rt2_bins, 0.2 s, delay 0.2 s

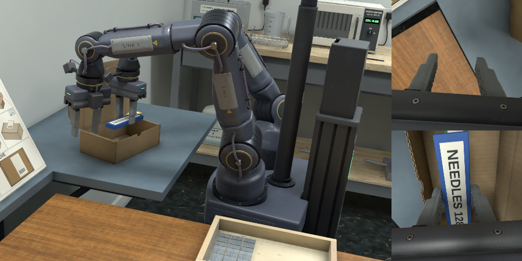R 443 139 103, 0 0 -100, 98 -18 0, 35. L 441 370 136, 8 -1 -100, -44 -90 -2, 50. Base. Camera -246 1470 617, 31 -89 -34, -93 -36 9

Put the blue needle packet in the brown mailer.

0 128 128 111 128 128 128 180 128 128 128 128 128 128 140 128 128 128
